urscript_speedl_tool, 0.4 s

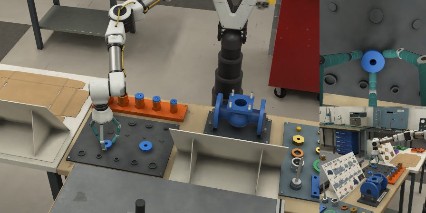R -251 1432 1453, 0 100 -1, 83 -1 -55, 44, tips 0 -28 199, 25 14 200, -24 14 199. Base. Camera 1445, -1 65 76, 100 2 0

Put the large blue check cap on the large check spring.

speedl(in_tool([0.001, 0.000, -0.008, 0.00, 0.00, 0.00]), a=5)
rq_move(217)
set_thumb([0.000, 0.056, -0.019])
set_index([-0.066, -0.037, -0.029])
set_middle([0.066, -0.037, -0.029])
set_base([0.000, 0.000, 0.000])
